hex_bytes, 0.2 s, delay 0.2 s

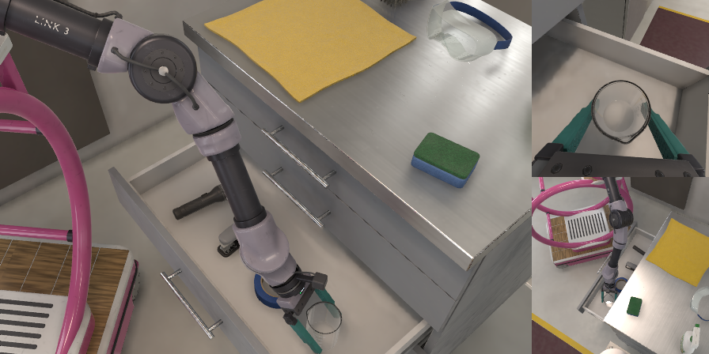R 113 1080 479, 52 79 -32, -52 0 -85, 80. Camera 1582, -1 77 64, 100 1 0

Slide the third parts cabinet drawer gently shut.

80D7F96A4800800800010
